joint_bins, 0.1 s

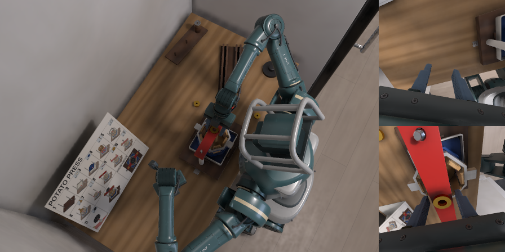R joints 131 30 -105 130 -60 59 2, 285 -21 202, 3 27 -96, -100 2 -3, 52. L joints 116 71 -91 130 -67 103 30, 311 272 212, -1 0 -100, -51 -86 0, 43. Torso joints 339. Base. Camera 97 436 1607, 19 -28 -94, -87 -50 -3

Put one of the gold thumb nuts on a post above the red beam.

129 129 130 127 131 131 127 120 128 128 128 128 128 128 128 99 128 128 128 128
